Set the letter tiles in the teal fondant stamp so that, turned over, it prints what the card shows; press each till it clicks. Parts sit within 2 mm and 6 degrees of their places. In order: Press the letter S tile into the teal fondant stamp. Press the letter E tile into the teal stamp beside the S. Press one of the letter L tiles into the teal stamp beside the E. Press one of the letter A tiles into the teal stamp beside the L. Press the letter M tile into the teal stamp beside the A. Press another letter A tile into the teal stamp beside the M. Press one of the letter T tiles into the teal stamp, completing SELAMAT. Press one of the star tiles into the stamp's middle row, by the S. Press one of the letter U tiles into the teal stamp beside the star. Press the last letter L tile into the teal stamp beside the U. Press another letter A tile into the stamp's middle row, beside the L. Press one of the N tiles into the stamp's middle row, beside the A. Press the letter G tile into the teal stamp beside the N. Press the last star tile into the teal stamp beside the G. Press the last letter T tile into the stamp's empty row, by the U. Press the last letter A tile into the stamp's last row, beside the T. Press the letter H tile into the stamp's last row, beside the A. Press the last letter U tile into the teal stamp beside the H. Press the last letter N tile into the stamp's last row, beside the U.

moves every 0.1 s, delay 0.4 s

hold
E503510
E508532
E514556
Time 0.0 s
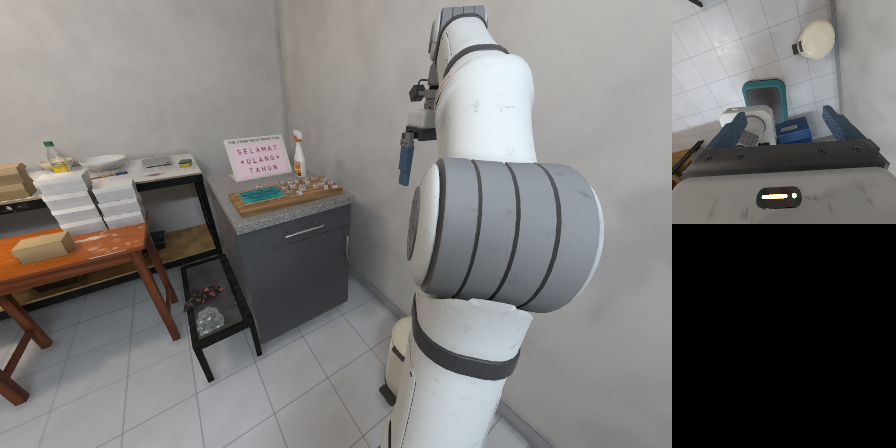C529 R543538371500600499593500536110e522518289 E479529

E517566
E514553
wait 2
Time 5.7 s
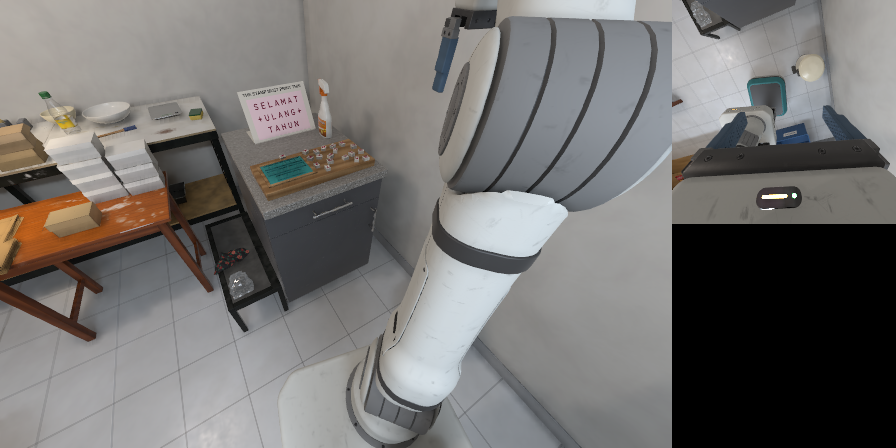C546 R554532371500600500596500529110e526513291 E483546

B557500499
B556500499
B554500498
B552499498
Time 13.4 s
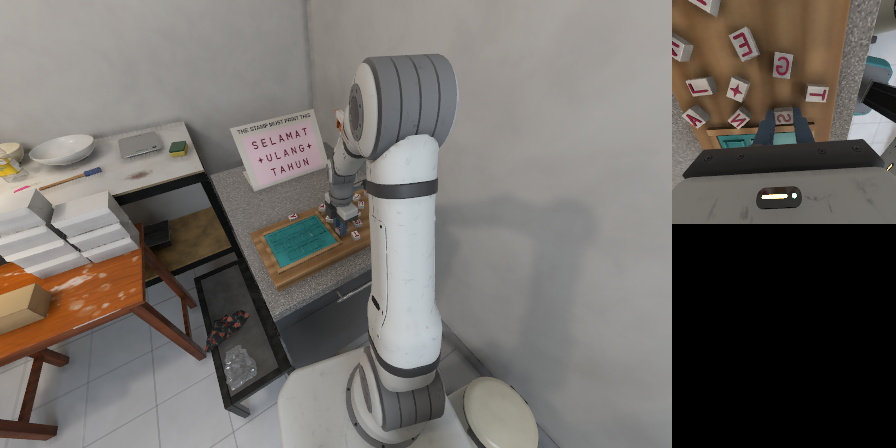C546 R500645388500600499554500416025e513522321 E483546

R493475503
R485478508
R474486513500501500500
R465494517
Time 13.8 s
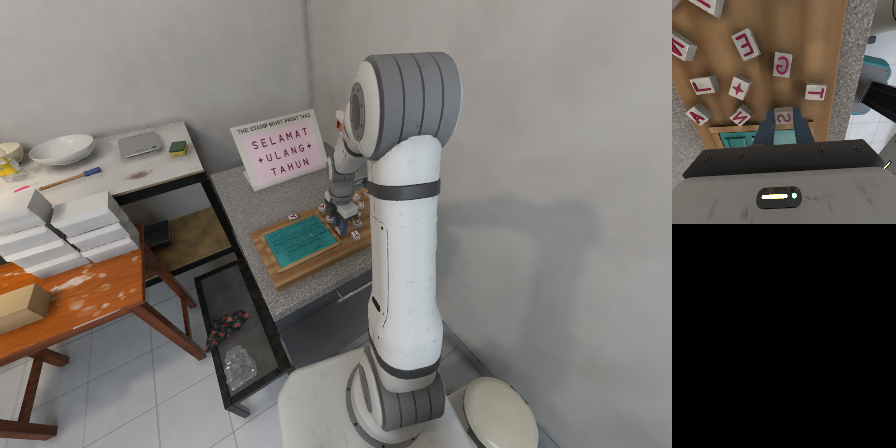C546 R500642388500600500554500416025e513522320 E483546

R462499518500501500500
R465502518
R474505513
R483508508
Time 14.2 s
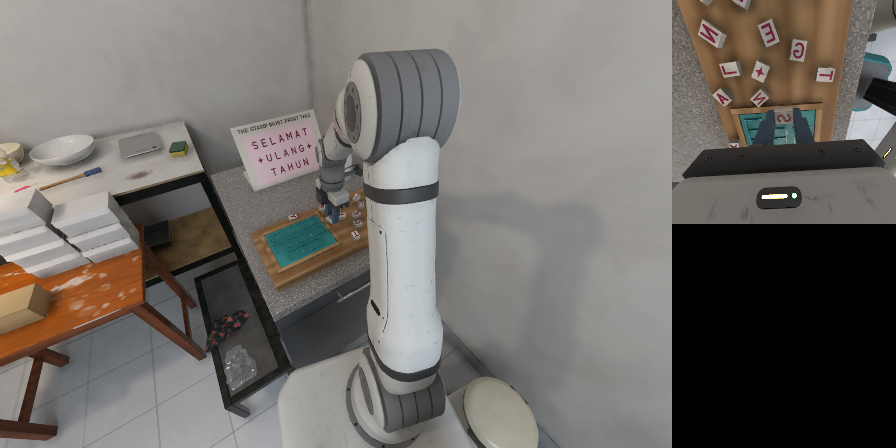C546 R491634392500600500553500415025e511521318 E483546

R492508504
R498507501
R500504500
R501501499500501500500
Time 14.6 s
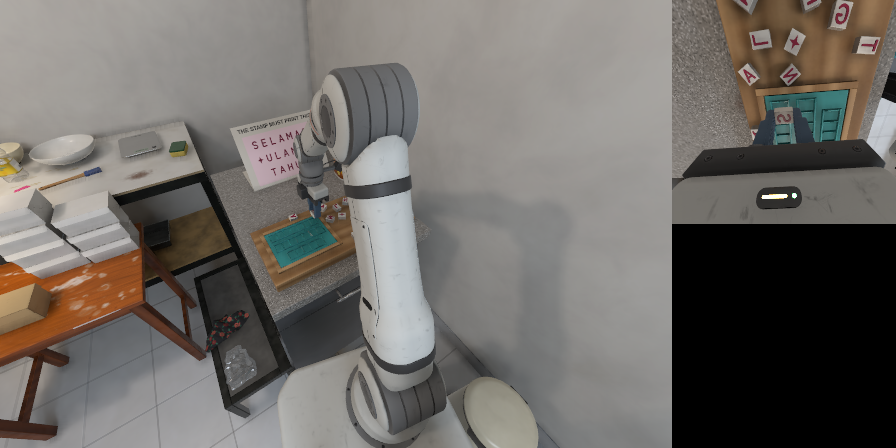C546 R478636399501600499553499415025e505525324 E483546

hold
R500500500
R500501500
R500505500
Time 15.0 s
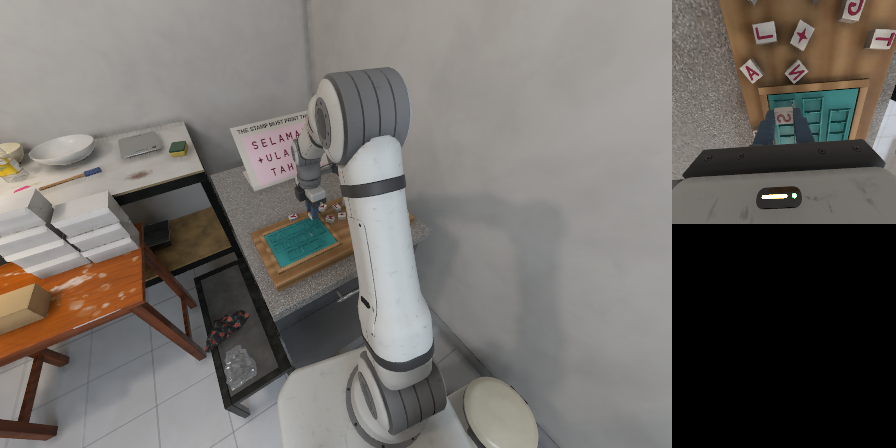C546 R477638399500600500553500415025e503527326 E483546

R500509499
R500510499
R500509500
R500511500
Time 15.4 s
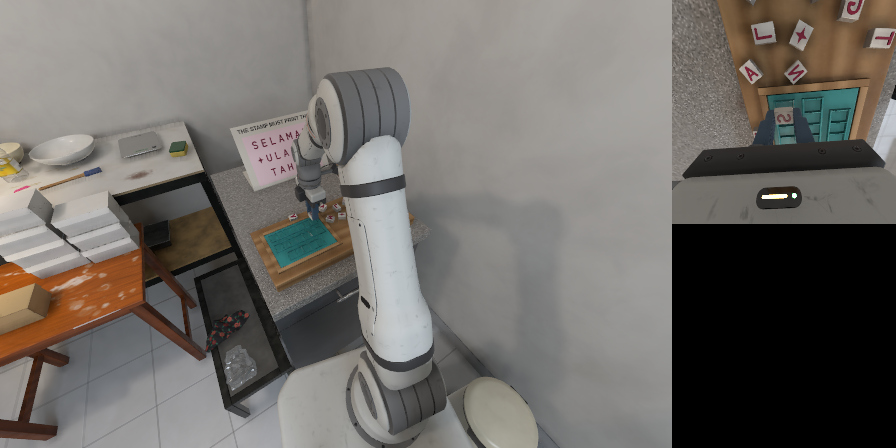C546 R477639399500600500552500415025e503527326 E483546

R500513500
R500510500
hold
R500505500
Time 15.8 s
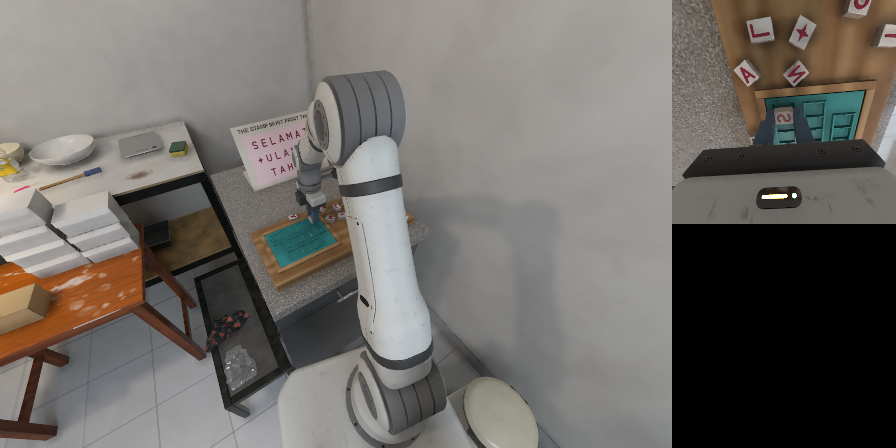C546 R477643399500600500552500415025e503528328 E483546

R500501500
R500500500
hold
hold
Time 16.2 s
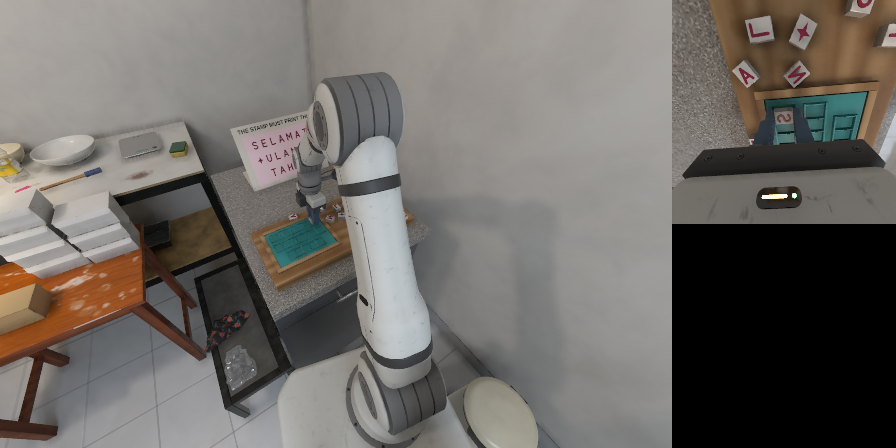C546 R477644400500600500552500415025e502529330 E483546

R500500500500500500510
R500500500500500500509
hold
hold
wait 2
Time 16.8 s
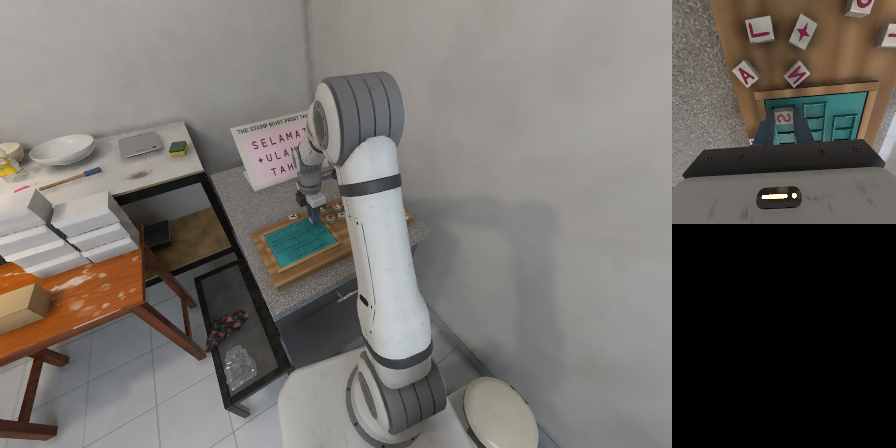C546 R477644399500600500552500415025e503528329 E483546

R500494500
R500484500
R504479500500504500500
R512483502500512500500
R525489506500524500500
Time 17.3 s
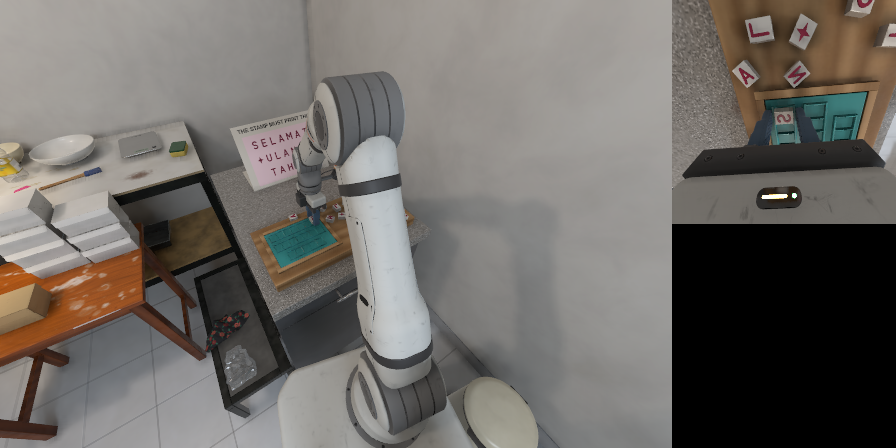C546 R477644399500600500552500415034e503528329 E483546

R538494509500536500500
R545497510500543500500
R547499510500545500500
R546501511500544500500
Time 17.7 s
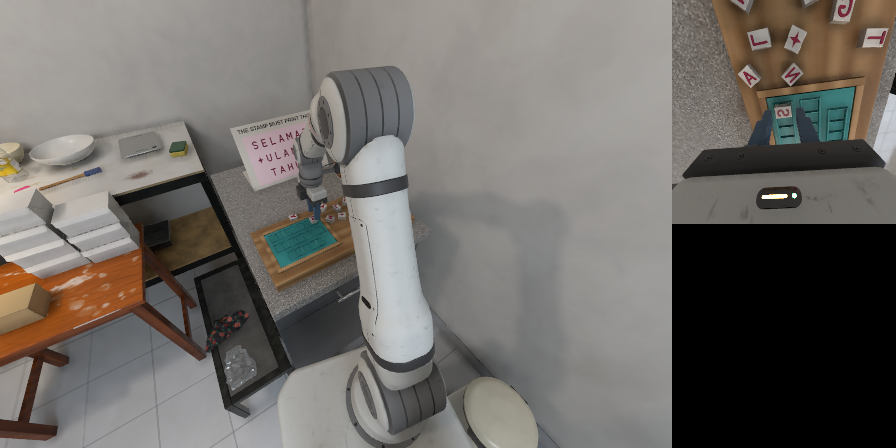C546 R479637400500600500545500411034e505526326 E483546

R544503511500542500500
R536505509500535500500
R525506505500525500500
R514507503500514499500
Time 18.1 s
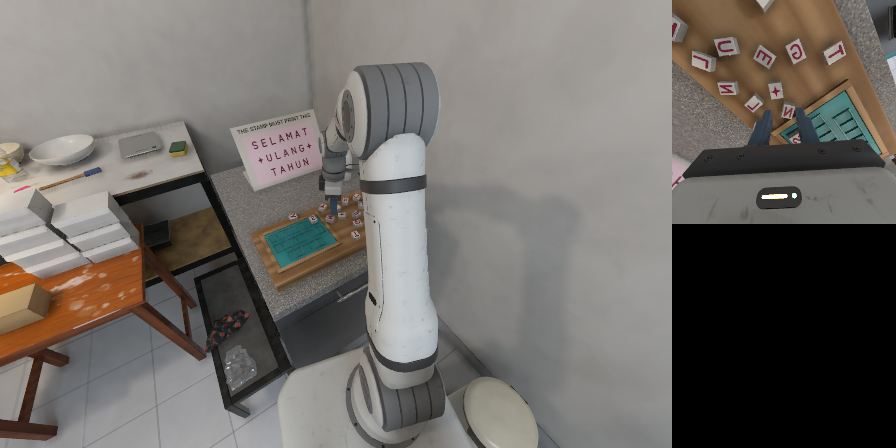C546 R497635404500600500487500401034e512525326 E483546

R505507501
R501505501
R500502500
hold
